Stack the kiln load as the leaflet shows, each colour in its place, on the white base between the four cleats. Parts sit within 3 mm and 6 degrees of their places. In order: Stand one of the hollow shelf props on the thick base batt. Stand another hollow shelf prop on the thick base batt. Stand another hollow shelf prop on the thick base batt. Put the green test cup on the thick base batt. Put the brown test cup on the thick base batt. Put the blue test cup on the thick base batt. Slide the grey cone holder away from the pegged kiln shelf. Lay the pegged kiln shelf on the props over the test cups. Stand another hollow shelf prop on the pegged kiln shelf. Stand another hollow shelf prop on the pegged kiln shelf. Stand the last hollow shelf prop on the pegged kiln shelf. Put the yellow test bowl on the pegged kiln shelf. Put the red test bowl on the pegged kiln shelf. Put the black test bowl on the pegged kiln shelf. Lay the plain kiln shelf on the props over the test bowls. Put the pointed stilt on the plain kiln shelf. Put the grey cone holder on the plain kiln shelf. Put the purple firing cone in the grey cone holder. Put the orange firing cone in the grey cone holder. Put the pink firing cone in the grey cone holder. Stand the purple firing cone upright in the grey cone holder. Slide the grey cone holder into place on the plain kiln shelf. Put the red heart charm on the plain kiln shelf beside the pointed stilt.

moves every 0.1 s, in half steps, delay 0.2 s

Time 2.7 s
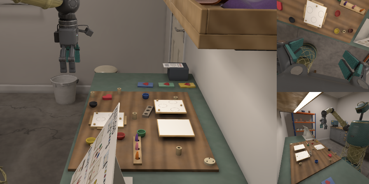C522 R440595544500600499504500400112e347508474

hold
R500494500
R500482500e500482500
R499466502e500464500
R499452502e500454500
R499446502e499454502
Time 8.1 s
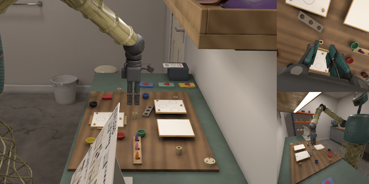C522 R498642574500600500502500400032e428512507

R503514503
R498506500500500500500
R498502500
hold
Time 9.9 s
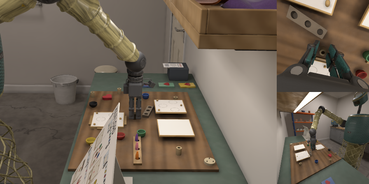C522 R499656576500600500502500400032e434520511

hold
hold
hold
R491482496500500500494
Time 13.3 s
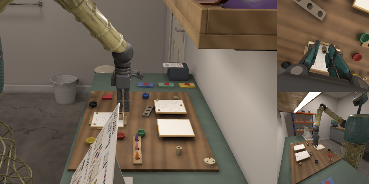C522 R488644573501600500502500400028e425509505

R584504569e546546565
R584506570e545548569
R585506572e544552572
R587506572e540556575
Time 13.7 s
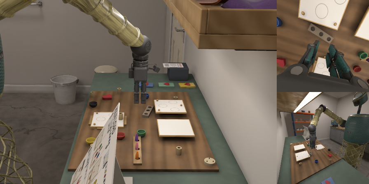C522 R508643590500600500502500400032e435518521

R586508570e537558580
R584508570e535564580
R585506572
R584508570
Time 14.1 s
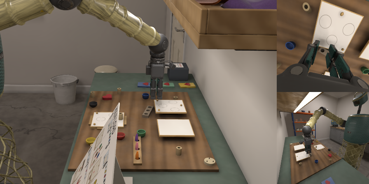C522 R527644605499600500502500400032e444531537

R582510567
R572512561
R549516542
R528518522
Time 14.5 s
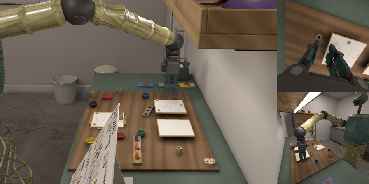C522 R544646619499600500502500400032e449548557

R512514505
R502508500
hold
R500500500
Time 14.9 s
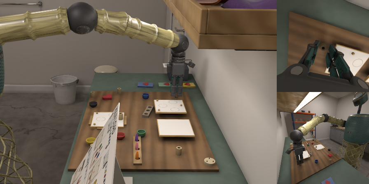C522 R547649622500600500502500400032e449554563

hold
R500500500500498500500
hold
R500500500500500500500
R500502500
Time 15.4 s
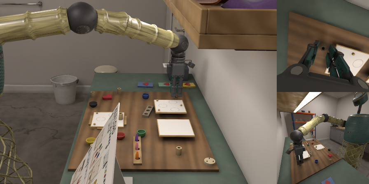C522 R547649622500600500503500400032e449554563

R500516500
R500528498
R500534498e505526497
R500528500
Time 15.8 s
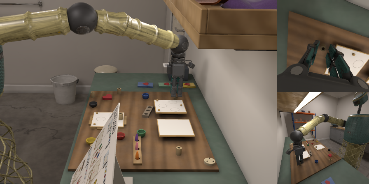C522 R547651622500600500503500400032e449556563

R500520500
R500508500
hold
R498500500500500500480
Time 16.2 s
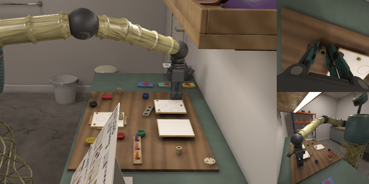C522 R548657622500600500503500400032e450559563

hold
hold
R500498500
hold
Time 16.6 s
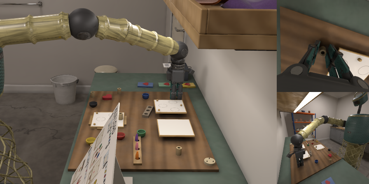C522 R547657622500600500503500400016e450559563

hold
R500500500500500500495
hold
hold
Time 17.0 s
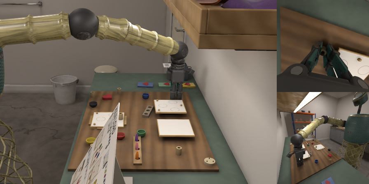C522 R548657622500600500503500400015e450559563

R494476499
R485454495
R460442481
R431452469
R412468459e478404417
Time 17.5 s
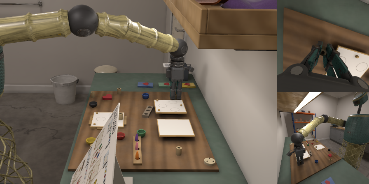C522 R545651621501600500503500400015e449549558

R402486458e474418418
R399496456e472426426
R397500456e470432435
R397500456e469438439
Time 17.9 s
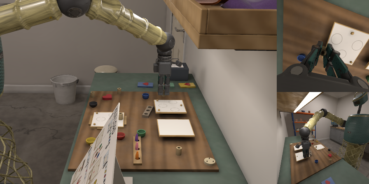C522 R526645612501600500503500400015e443530541

R397502456e468444444
R399500456e467446448
R399502456e464448453
R399500456e464450459
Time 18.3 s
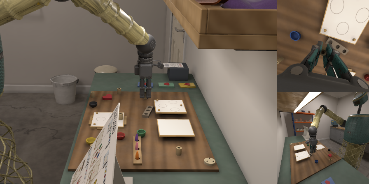C522 R507645604501600500503500400015e438519531

R399500456e464452459
R399500456e463454464
R399502456e464458468
R399504456e463458472
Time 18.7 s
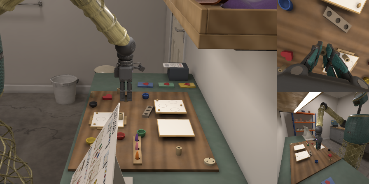C522 R483645593501600500503500400015e428505520

R406504459e466462477
R422508467e474472486
R447512477e486484495
R473514488
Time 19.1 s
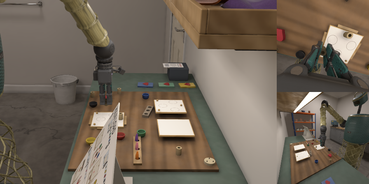C522 R463646584501600500503500400015e421497515

R491514496
hold
R500504502
hold
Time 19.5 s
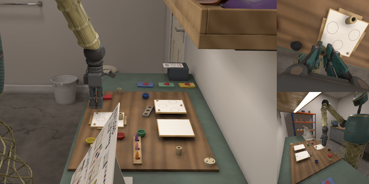C522 R457649582500600500503500400015e421497516

hold
hold
R500508500
R500516500500502500500
R500520500
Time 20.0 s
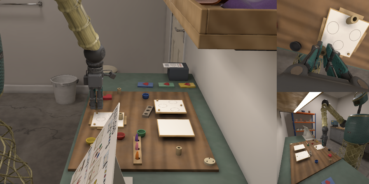C522 R458649582500600500503500400015e421497517

R500516500
R500510500
R500504500500500500512
hold
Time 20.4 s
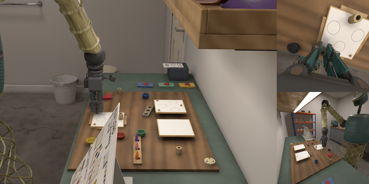C522 R458653582500600500502500400015e423498519

hold
hold
hold
hold
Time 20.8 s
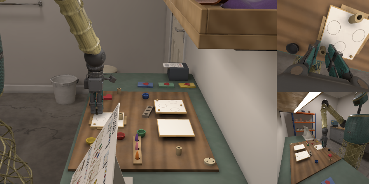C522 R458653582500600500502500400027e423499519

R501476498e488492482
R510452491e475486465
R532444470e472490443
R555452448e477506429
R576472431e487522429
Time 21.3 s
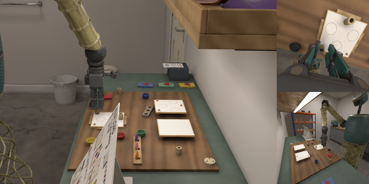C522 R461645579500600500502500400027e419496512

R583492425500500500505e498534439
R583502425e504540448
R583504425e506540455
R583506425e507540461
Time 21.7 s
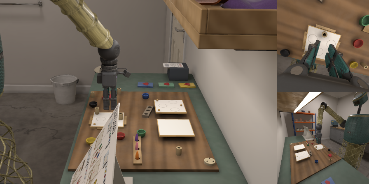C522 R478642563500600500502500400032e417503497

R585504424e508540465
R583506425e509542469
R583504425e511542475
R583504425e514542480
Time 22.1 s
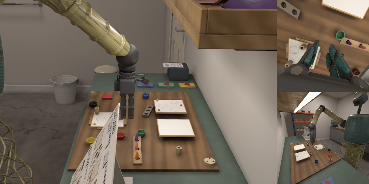C522 R496643547500600501502501400032e419512489

R583504425e517544484
R583506425e518546488
R583506425e521548493
R583504425e522548499
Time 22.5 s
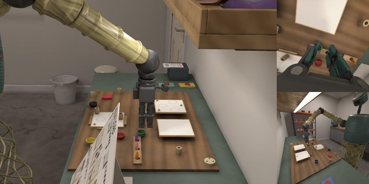C522 R514644530500600501502501400032e422522485

R583504425e526552504
R580506430e527554508
R571510436e527552512
R549514456e523542511
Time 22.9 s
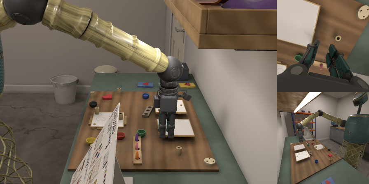C522 R532645514499600501502501400032e428534485

R528516479
R511512493
R502506501
R499502502
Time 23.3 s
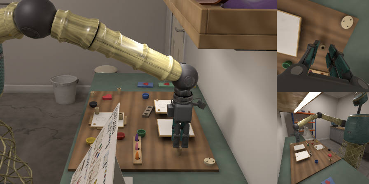C522 R539649507500600501502501400032e431541487

hold
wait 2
R500500502
R500502502
R499514502
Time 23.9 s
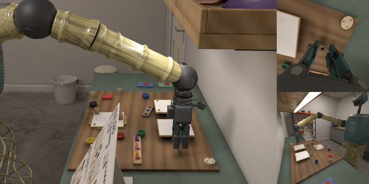C522 R539649508500600500502500400032e431541487

R497526503
R497532503
R500528502
R500518502
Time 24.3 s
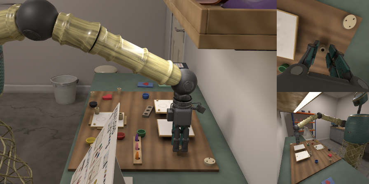C522 R539654508500600500502500400032e432543488

hold
R498500500
R498498500500500500480
hold
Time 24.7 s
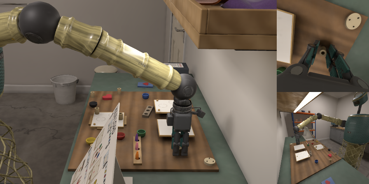C522 R539656508500600500502500400032e433544488

hold
hold
hold
R500500500498498500495
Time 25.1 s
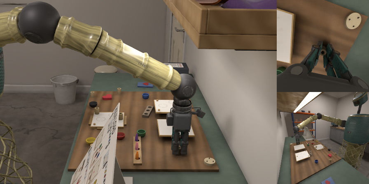C522 R539656508500600500502500400015e433544488

hold
R500500502500500500500
hold
R498496500
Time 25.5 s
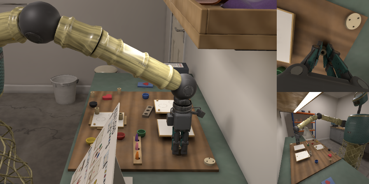C522 R539656508500600500503500400015e433544488

R497478503
R489454507
R468438520500496500500e472452478
R446436533500492500500
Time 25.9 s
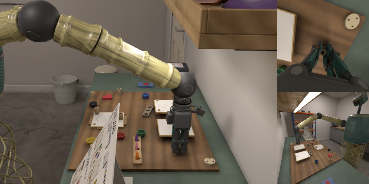C522 R539654508500600500502500400015e432543488

R425456547500490500500
R414480553500490502500
R409496557500490502500e464454478
R409502557500488502500e466462479
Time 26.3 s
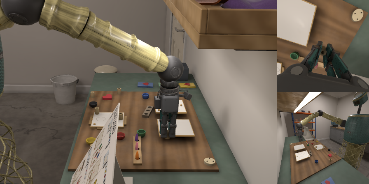C522 R523643517501600500509500400015e423527482

R406504555500488502500e470464485
R407504557500488502500e473464490
R407502557500490502500e476466495
R407504557500490502500e477466499
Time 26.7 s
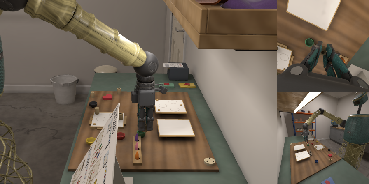C522 R506643527501600500516499401015e418521479

R407504557500488502500e480468503
R409502557500488502500e485470508
R409502557500488502500e486470510
R407504557500488502500e489472513
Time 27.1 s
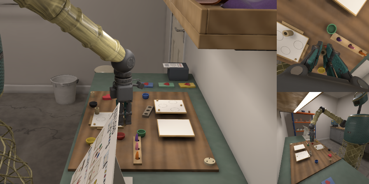C522 R484644540501600500526499403015e412511479

R410504554500488502500e492472516
R415506551500490502500e496474519
R434510540500492502500e502484518
R454514529e506492515
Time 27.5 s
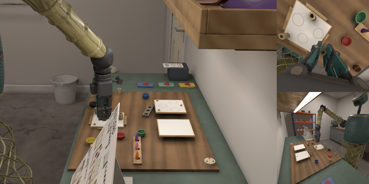C522 R465645552500600500534499406015e410505483

R477514516500498500500
R493512506500498500500
R500508500
hold
